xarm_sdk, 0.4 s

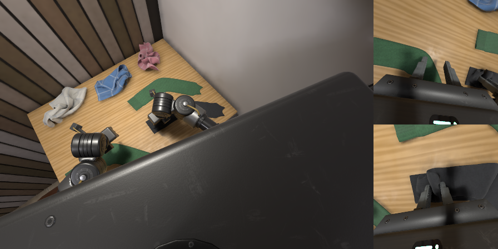R 455 -38 847, 25 11 -96, 31 -95 -3, 24. L 419 194 917, 42 4 -91, 29 -95 9, 42. Base. Head -24 68. Camera 102 -23 1572, 34 -15 -93, -41 -91 0
right.set_servo_cartesian([455.0, -38.2, 846.6, -178.4, -15.9, 17.9])
right.set_gripper_position(183)
left.set_servo_cartesian([418.6, 194.5, 916.8, 174.3, -24.4, 19.4])
left.set_gripper_position(323)
base.move(0.0, 0.0, 0.0)
head.move(-23.9, 67.9)

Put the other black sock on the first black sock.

right.set_servo_cartesian([454.4, -38.9, 857.4, -178.4, -16.6, 17.4])
right.set_gripper_position(206)
